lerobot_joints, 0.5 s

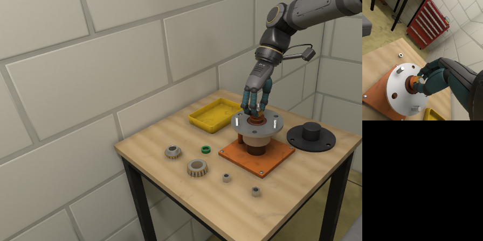R joints -13 17 -26 98 44 79 -114, 447 40 136, 0 -1 -100, 4 100 -1, 17, tips 14 24 104, 20 54 105, 4 55 105. Torso joints 449. Base. Camera 67 562 504, 69 -52 -51, -65 -75 -12
{"j1.pos": -12.5, "j2.pos": 16.6, "j3.pos": -25.5, "j4.pos": 97.6, "j5.pos": 43.8, "j6.pos": 79.3, "j7.pos": -113.7, "grip.pos": 21, "thumb_x.pos": 14.5, "thumb_y.pos": 24.5, "thumb_z.pos": 104.0, "index_x.pos": 20.0, "index_y.pos": 53.6, "index_z.pos": 104.5, "middle_x.pos": 4.5, "middle_y.pos": 54.5, "middle_z.pos": 104.5, "t1.pos": 448.9, "forward.pos": 0.0, "left.pos": 0.0, "turn_left.pos": 0.0}

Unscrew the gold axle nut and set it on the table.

{"j1.pos": -11.1, "j2.pos": 36.2, "j3.pos": -17.8, "j4.pos": 68.4, "j5.pos": 25.7, "j6.pos": 111.2, "j7.pos": -155.6, "grip.pos": 2, "thumb_x.pos": 10.5, "thumb_y.pos": 40.7, "thumb_z.pos": 98.0, "index_x.pos": 18.8, "index_y.pos": 47.0, "index_z.pos": 102.5, "middle_x.pos": 4.6, "middle_y.pos": 47.6, "middle_z.pos": 102.1, "t1.pos": 448.7, "forward.pos": 0.0, "left.pos": 0.1, "turn_left.pos": 0.0}
